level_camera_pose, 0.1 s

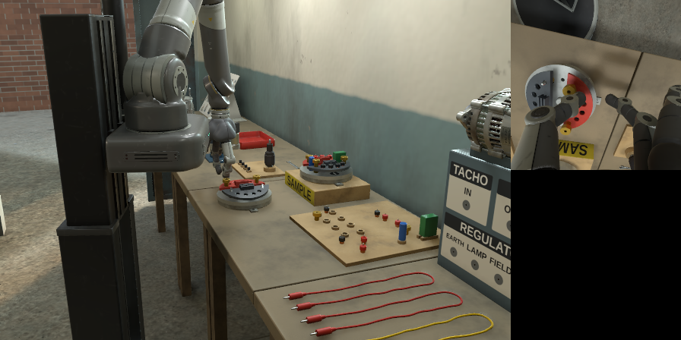R -113 462 1530, 1 100 0, -46 0 89, 34, tips 0 -30 176, 30 122 159, 0 27 178, -30 124 157. Base. Camera 1353, 0 29 96, 100 1 0
R472615633501600500454500589034t500500500i500500500m500500500r500500500 B500500500

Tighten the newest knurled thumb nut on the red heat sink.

R475615628500600500441500581034i500503497
